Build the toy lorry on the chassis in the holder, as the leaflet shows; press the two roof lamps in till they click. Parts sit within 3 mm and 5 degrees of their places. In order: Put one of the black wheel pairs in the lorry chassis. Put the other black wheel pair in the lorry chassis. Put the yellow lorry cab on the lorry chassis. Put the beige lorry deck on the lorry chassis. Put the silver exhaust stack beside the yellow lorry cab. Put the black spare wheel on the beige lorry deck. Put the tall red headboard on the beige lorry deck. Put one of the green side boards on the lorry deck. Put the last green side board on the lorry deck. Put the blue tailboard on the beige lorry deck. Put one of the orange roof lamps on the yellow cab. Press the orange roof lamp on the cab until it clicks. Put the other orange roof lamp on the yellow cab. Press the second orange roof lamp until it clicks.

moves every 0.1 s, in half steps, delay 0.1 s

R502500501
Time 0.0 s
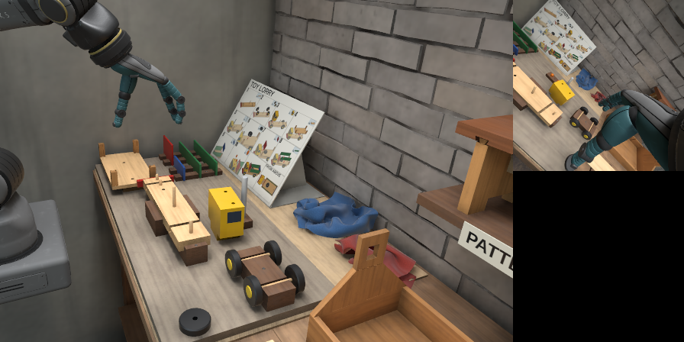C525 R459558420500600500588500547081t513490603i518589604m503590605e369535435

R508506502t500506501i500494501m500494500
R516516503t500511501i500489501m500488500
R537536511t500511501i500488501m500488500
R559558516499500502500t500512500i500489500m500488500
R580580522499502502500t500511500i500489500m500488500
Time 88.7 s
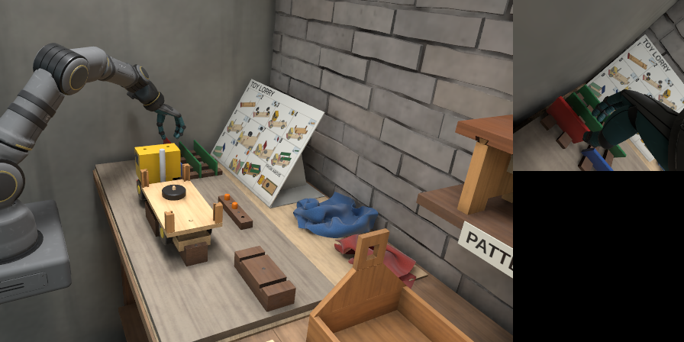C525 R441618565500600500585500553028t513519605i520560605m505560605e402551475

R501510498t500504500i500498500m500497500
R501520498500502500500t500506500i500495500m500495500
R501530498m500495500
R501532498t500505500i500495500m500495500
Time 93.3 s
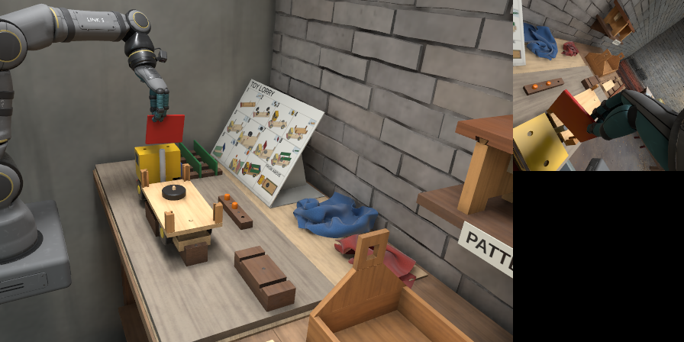C525 R447580489492600496559502420002t513532605i520547606m505546606e383535450

R505554471499516502500
R502546486
R501528494
R501514498
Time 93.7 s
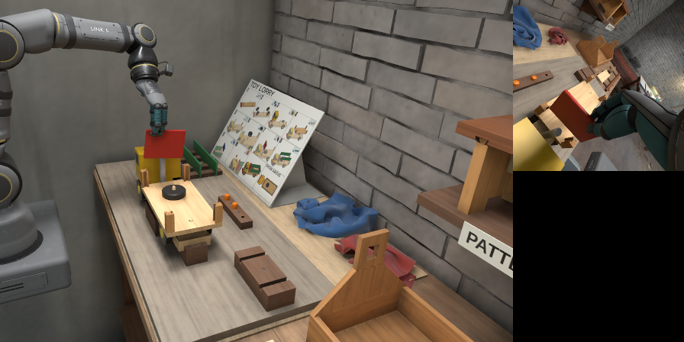C525 R447588485491599496552502415002t513532605i520547606m505546606e383535449

hold
hold
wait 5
R503506499500502496500
R503512499500502491500t500511496
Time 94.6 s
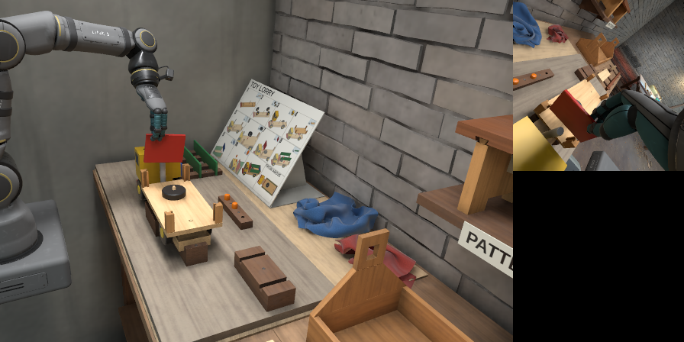C525 R447589485491600496552502415002t513532605i520547606m505546606e383535449

R502514501500502491500
R502512501
R503512499
R501512498
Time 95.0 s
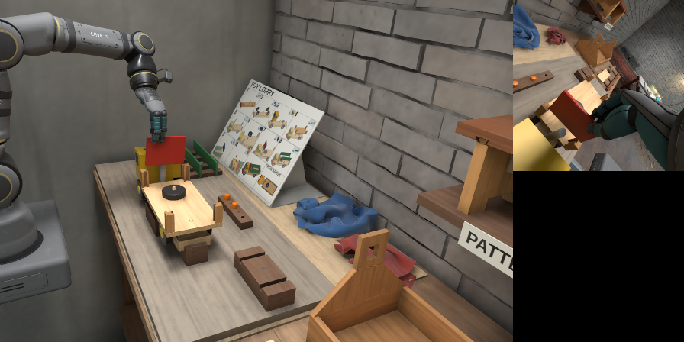C525 R447591485495600496551499414002t512532605i520547606m505546606e382535449

R503512499501500498500
R503512499
R501512498503500495500
R497512496504500491500
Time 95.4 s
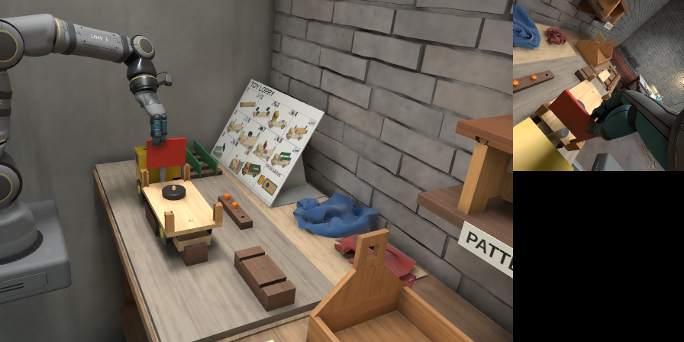C525 R447593485496600496551499414002t512532605i520547605m505546606e382535449

R494514495506500487500
R493514497506500487500
hold
R499506497503500495500
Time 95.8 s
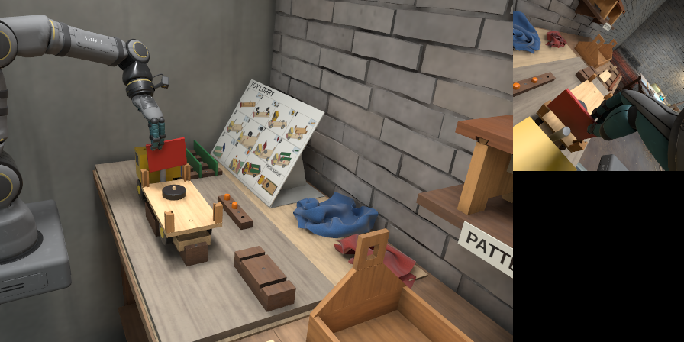C525 R447595484501600499551498414002t512532605i520546605m505546606e380535448

R501502498
hold
hold
hold
